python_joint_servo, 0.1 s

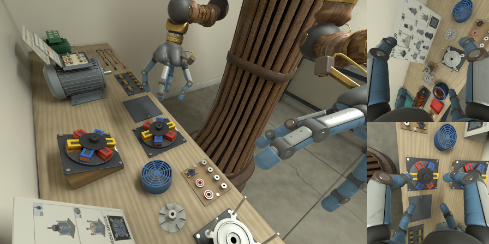R joints -11 -10 -11 111 -1 -81 71, 519 -52 211, 32 13 -94, 63 -77 10, 110, tips 0 -65 179, 65 0 179, 0 65 179, -65 0 179. L joints 15 4 20 111 28 -88 26, 634 455 355, 61 -17 -77, -50 -84 -20, 195, tips 0 110 179, 110 0 179, 0 -110 179, -110 0 179. Torso joints 706. Base. Camera 877 418 590, -53 -52 -67, -75 66 8
right.servo_j([-0.192, -0.173, -0.186, 1.939, -0.022, -1.418, 1.236])
right.gripper.move(0.110)
right.move_thumb(0.000, -0.065, 0.179)
right.move_index(0.065, 0.000, 0.179)
right.move_middle(0.000, 0.065, 0.179)
right.move_ring(-0.065, 0.000, 0.179)
left.servo_j([0.265, 0.064, 0.354, 1.945, 0.496, -1.539, 0.449])
left.gripper.move(0.195)
left.move_thumb(0.000, 0.110, 0.179)
left.move_index(0.110, 0.000, 0.179)
left.move_middle(0.000, -0.110, 0.179)
left.move_ring(-0.110, 0.000, 0.179)
torso.move(0.706)
base.move(0.000, 0.000, 0.000)

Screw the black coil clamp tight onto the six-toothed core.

finish()
